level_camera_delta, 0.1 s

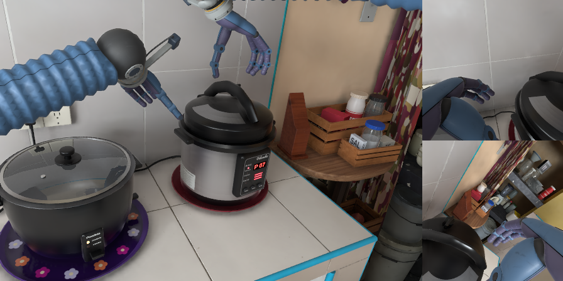R 76 236 822, 4 100 4, 93 -6 37, 79, tips 15 -6 142, 23 87 142, 6 90 142, -11 112 137. L -88 314 752, 51 78 36, 60 -2 -80, 116, tips 15 24 140, 23 -108 142, 6 -108 142, -11 -108 138. Camera 1565, 4 47 88, 100 -8 0

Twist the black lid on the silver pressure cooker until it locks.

R502499500500500500498t500502500i500500500m500497500r500498500 L500500500t500499501i500500500m500500500r500500500
